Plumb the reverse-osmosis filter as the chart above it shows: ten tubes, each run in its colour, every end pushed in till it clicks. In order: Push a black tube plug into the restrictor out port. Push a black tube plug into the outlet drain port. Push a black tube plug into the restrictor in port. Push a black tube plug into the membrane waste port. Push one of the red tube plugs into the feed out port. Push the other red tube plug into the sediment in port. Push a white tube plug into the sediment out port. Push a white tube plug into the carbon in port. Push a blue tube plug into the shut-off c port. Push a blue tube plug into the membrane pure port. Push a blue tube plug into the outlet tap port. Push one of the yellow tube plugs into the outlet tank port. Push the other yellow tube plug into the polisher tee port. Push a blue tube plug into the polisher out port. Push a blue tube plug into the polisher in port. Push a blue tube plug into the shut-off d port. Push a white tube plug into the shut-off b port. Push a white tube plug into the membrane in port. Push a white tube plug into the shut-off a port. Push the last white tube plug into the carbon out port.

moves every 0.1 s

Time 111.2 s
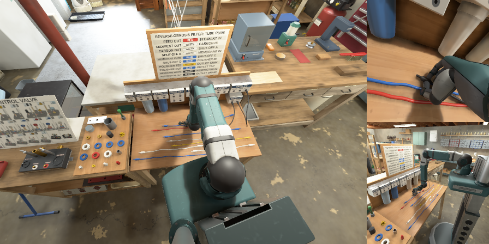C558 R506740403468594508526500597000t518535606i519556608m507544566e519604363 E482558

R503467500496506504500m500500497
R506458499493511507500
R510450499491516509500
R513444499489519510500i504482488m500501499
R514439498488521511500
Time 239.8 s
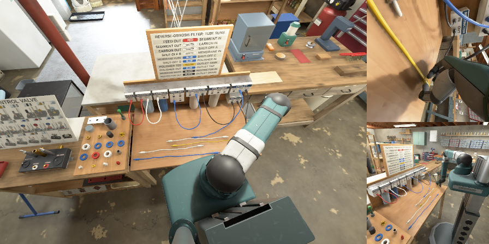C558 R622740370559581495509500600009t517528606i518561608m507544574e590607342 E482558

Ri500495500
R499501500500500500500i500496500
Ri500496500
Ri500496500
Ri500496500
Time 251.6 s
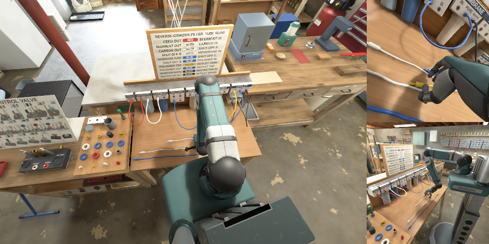C558 R519735356486599501509500600013t517527607i517567608m506543574e525602364 E482558

R496519500
R499514500t500498500
R500507502t501503498i501494498m500500498
R500503505t500501499i500498499m500500499
R501500506500501500500t501505498i501495498m500500498
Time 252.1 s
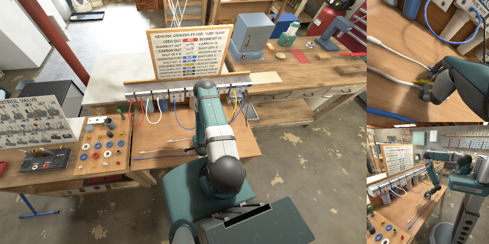C558 R519740357486599501509500600009t517529605i518562607m506543573e523608364 E482558

R501499506t500500501i499503501m500500501
hold
R500500502
Rt500499501
Rt500499501
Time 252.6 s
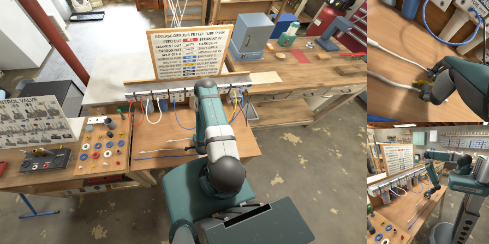C558 R519740358486599501509500600010t517529606i517565608m506543574e524607364 E482558

Rt500502501i500497500
R500505500t500504501i500495500
R500509500
R500509500i501495500
R500504500t500502500i500497500
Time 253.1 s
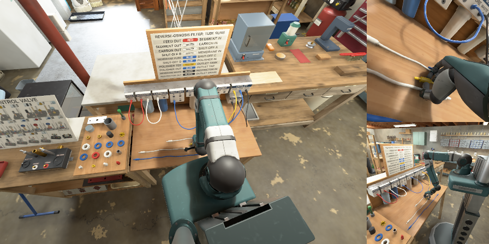C558 R519742358486599501509500600004t517533606i518560608m506543574e524609364 E482558

Rt501503498i501495498
Rt501511494i502488493m500500497
Rt502518490i504482489
Rm500500497
Rt502518491m500500497
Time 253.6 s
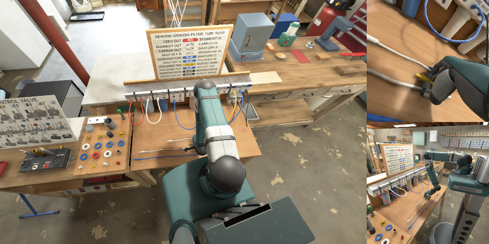C558 R519742358486599501509501600001t518534605i519557607m506543571e524609364 E482558

Ri503484490m500500497
Ri504483490m500500497
Rt502518490m500500497
hold
R500500501i504482489m500500497
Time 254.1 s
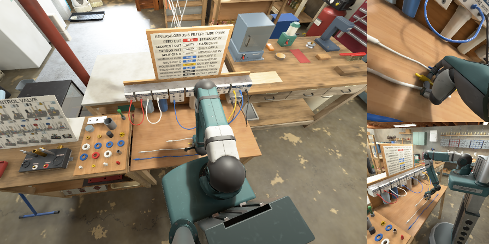C558 R519742358486599501509500600000t518535606i518557608m506543566e524609364 E482558

R500491500
R501480499
R505469492498503501500t502519489i504482488m500501498
R511462486495506501500
R518453491490509501500
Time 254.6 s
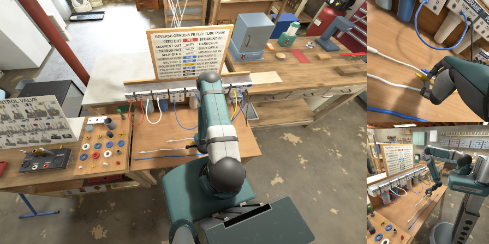C558 R522728354485599497515505599001t518535606i518557608m506544563e526598363 E482558

R524444499485511501500
R526439504481512501500
R528438505480513502500
R530439509482513502500
R532442515485514503500
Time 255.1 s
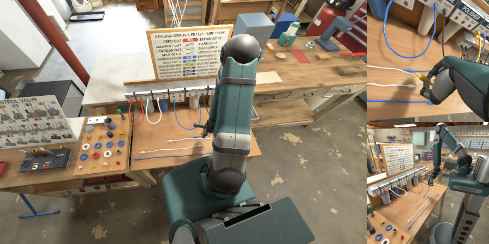C558 R535698356478594472535534587000t518535606i518557608m506544563e538554344 E482558

R535451525491517503500
R538462535498520503500
R538477545501525504500
R537489552501530506500
R536497555501532507500
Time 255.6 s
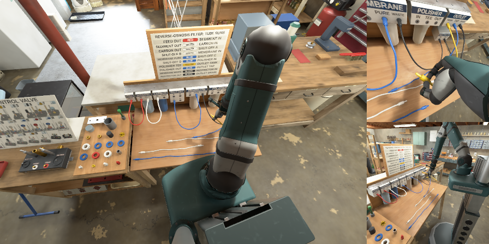C558 R551684378459590483565542563000t518535606i518557608m506544563e546544331 E482558

R536500556500532507500
R533502556497530507500
R529504556494528508500
R521508553491525507500
R513511550490521506500
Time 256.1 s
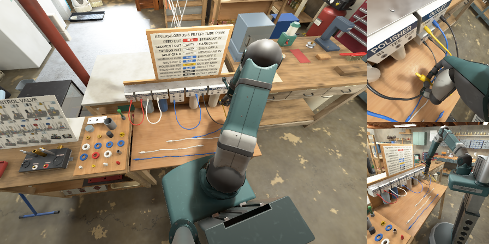C558 R565686406444583498581556520000t518535606i518557608m506544563e553557343 E482558

R505512543490517505500
R500511537492513503500
R498510529495507502500
R498508521
R499505512
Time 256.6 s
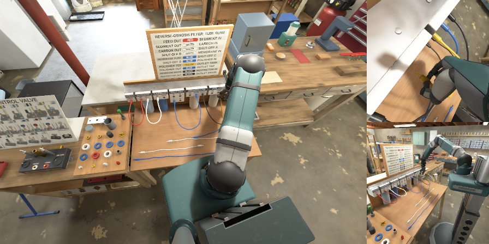C558 R565691422440580499580560502000t518535606i518557608m506544563e554574353 E482558

R499502506
hold
hold
hold
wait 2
R500500506498500501500
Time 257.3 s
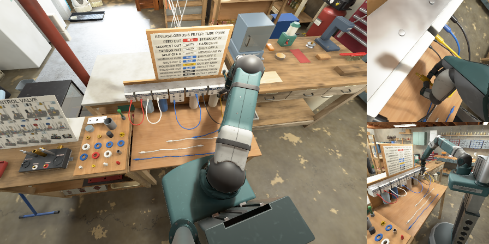C558 R564691423440580499580560502000t518535606i518557608m506544563e554575354 E482558

R500501512495500501500
R500501513
R500501510
R499499507500500500500
R499499506
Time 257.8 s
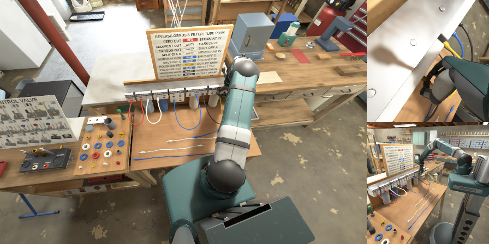C558 R564692429439579495579561499000t518535606i518557608m506544563e554582357 E482558

R500500505
hold
hold
R500499502
hold
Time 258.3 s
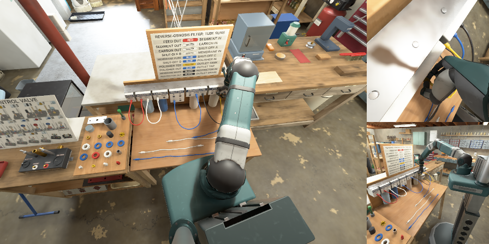C558 R564692429439579495579561499000t518535606i518557608m506544563e554583357 E482558

hold
hold
R500500501503502499500
R500500502506505498500
R500499502509506498500
R500499502509506498500
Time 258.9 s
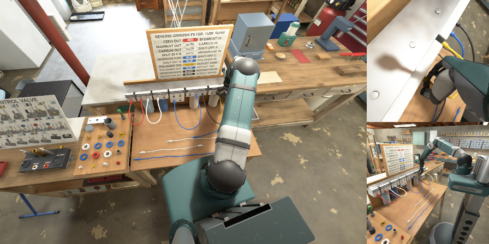C558 R564692430441580506581559500000t518535606i518557608m506544563e553579356 E482558

R500499501506504499500
hold
hold
R501498503
R501497505
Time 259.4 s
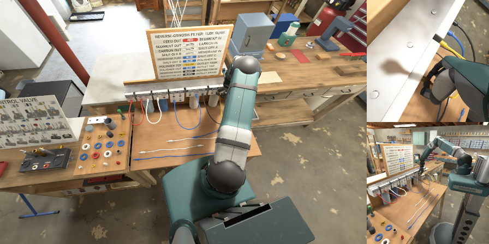C558 R564692430442581510581559500001t518535606i518557608m506544563e553577355 E482558

R501497507
R501498508
R500498510
R500498511
R500498512
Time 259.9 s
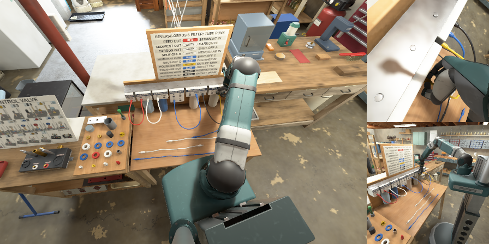C558 R564692433442581510581559499000t515536606i518557609m506544563e553579357 E482558

R501498512
hold
hold
hold
R501498507500499500500
Rt505517490i504483488m500501500
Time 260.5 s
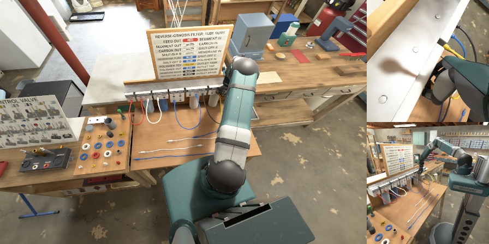C558 R564692434442581510581559499000t514536606i518557609m506544563e553580357 E482558

R501498506t503508496i502492495
R501498504t500499500i500501500m500499500
R501498503t500497501i500502500m500499500
R500499500t500495501i499504500
R501499497500500500500t500487500i498514499m500500504
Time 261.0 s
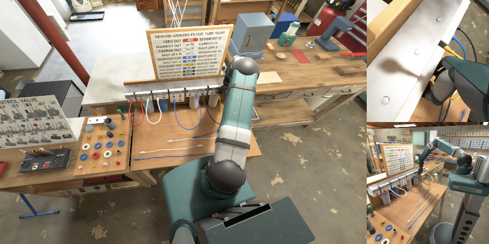C558 R564691433442581510581559500004t514533607i518560609m506544563e553579356 E482558

R502498496t502488500m500500506
R506492494500501500500t502493499i499508499m500500509
R510486491500502500500t503499500
R509482479m500500505
R504481464502499499500
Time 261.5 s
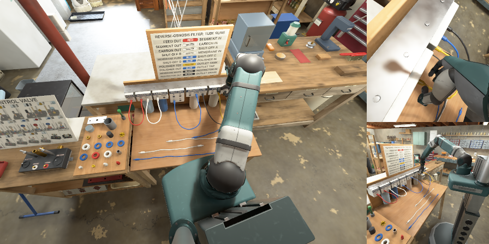C558 R567686429442581512581559498020t516523606i517571608m506544572e554573353 E482558

R496484450505492497500m500500502
R490488441508484495500
R484499438509479493500
R478511440510477492500
R472524444510476491500
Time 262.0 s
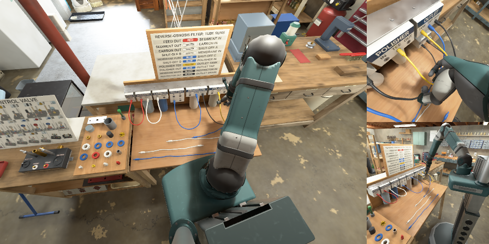C558 R562684400447585509583548529020t517523607i517571608m506544574e551552339 E482558

R469532450509474490500
R467538455509473489500
R465541459510473488500
R464544466510473488500
R463546473510472488500
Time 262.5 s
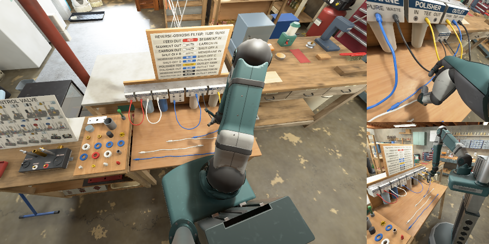C558 R546703377463593502565524572020t517523607i517571608m506544574e547560347 E482558

R465545481509474488500
R469542488509476490500
R474536494508480491500
R478530497506484493500
R482524499504489496500
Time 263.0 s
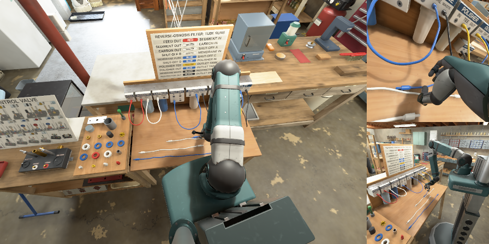C558 R532723371480598504534503594020t517523607i517571608m506544574e538586361 E482558

R486519499503493498500
R491512500502496499500
R495506500
R498502501500499500500
hold
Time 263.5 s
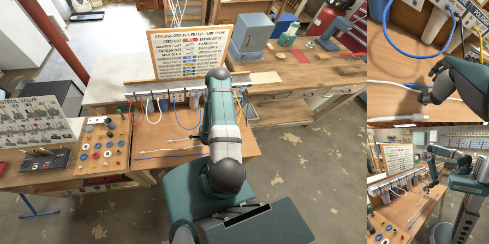C558 R528729371482598505527500596020t517523607i517571608m506544574e534593363 E482558

R500500500
hold
hold
R495507501500498500500t501505500i501495500
R491514503500496499500
R490520503500495499500i500495500
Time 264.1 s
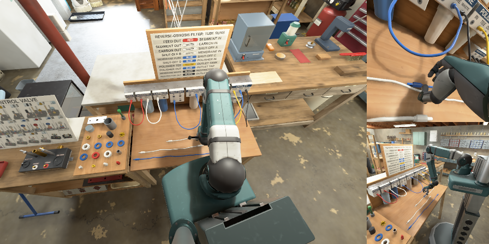C558 R526733371483598504523500597014t518527607i518567608m506544574e532596363 E482558

R492521503500496499500t500502500i500497500
R495518501
R498513500t499498499i500498499
R500507502t500503498i501495498m500500498
R501503505t500500499i500498499m500500499
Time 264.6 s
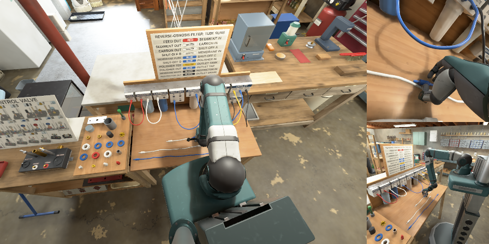C558 R524740372483598504521500598010t517529605i518563607m506544573e530603364 E482558

R502500507t501504499i501497499m500500498
R502500506t500499501i499503501m500500501
R501500504
Ri499503501
Rt500499501m500500501
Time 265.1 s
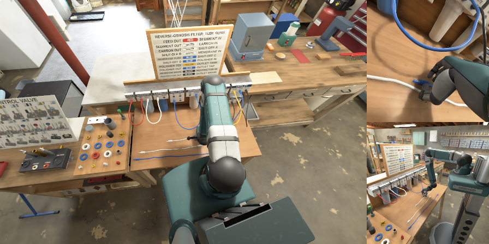C558 R525740374483599503521500598011t517529606i518565607m506544574e531603364 E482558

hold
Rt500499501i500497500
R500504500i501495500
R500508500
R500507500i501495500
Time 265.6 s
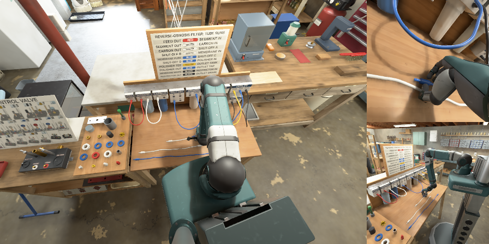C558 R525742374483599504521500598010t517528607i518561608m506543574e531605365 E482558

Ri500495500
Ri500495500
Ri500495500
Ri501495500
Rt500503499i500498499
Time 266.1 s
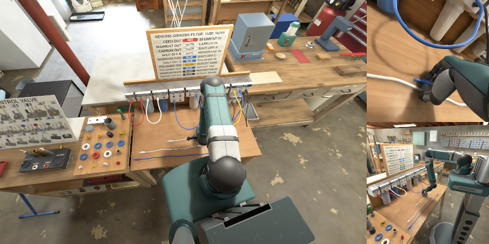C558 R524742375483599503521500598007t517528606i519555608m506543574e531605365 E482558

Rt501511496i502492495m500500498
Rt502518492i503486490m500500497
Rt502520490i504483488m500500497
R501502501t501519490i503482488m500500497
Rm500500497
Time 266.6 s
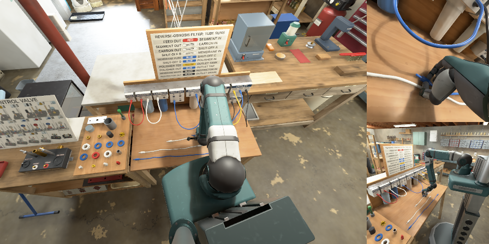C558 R525742374483599503521500598001t519533606i519555608m506544570e531605365 E482558

R501501501t501518490i504481487m500500497
R501492500500501500500t501518489m500500497
R501481498
R505474485498504502500t501519489i504480486m500500497
R510471472497508503500
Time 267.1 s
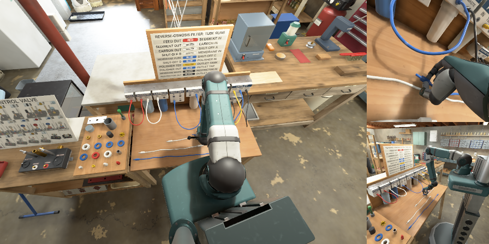C558 R526734370482598502525502597001t519534607i519555609m507544566e532598364 E482558

R518460476495512505500m500500497
R525447488494516505500
R530439498493518506500
R531437502491518506500m500501499
R532438507487518506500
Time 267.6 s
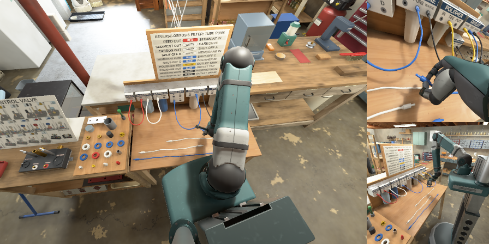C558 R538706366472596497550517585001t519534607i519555609m507544563e542568353 E482558

R535440511485518507500
R540447520490521507500
R545457530496524507500
R547473541498526507500
R548486549496526509500
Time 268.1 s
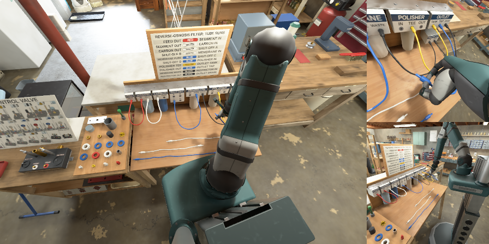C558 R558685381458591500575535556002t519534607i519555609m507545563e549545332 E482558

R547495553492526510500
R545500555490526510500
R539505557490524510500
R531509559490521509500
R519513556490517507500
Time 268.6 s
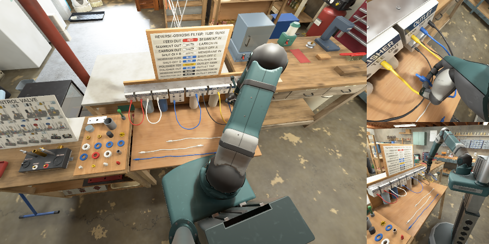C558 R577686410444583505583555513002t519534607i519555609m507545563e559560343 E482558

R508515550492513505500
R501513538495507503500
R498509526
R498504514
R499502507
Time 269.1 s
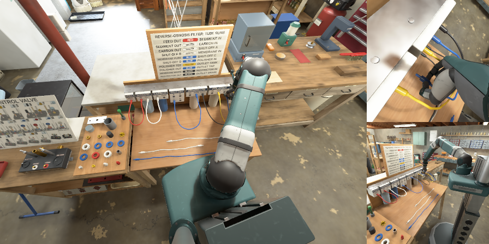C558 R577691425441581505581559502002t519534607i519555609m507545563e560577353 E482558

hold
hold
hold
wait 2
R499500506503498499500
R498500511505496498500
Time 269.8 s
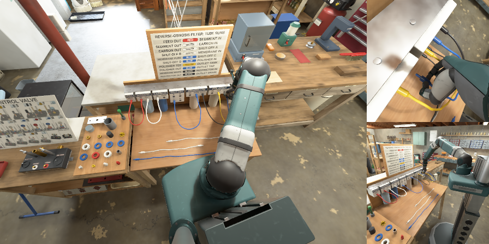C558 R577691426442581506581558504002t519534607i519555609m507545563e560578353 E482558

R498501511
R498501509
R499501508500499500500
R499499508
R500499505
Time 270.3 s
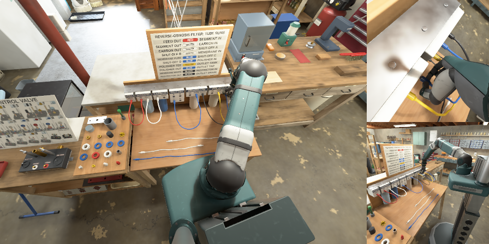C558 R576692431443582506582557508002t519534607i519555609m507545563e559580355 E482558

hold
hold
hold
R500499503
R500499506
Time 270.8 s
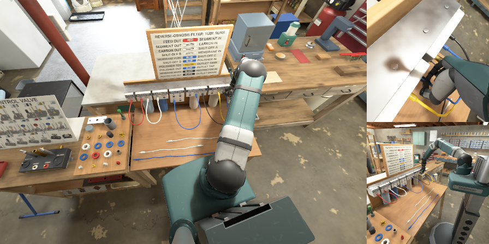C558 R576692432443582506582557508002t519534607i519555609m507545563e559581355 E482558

R500499507
R500499508
R500499510501499500500
R500498511
R500498512
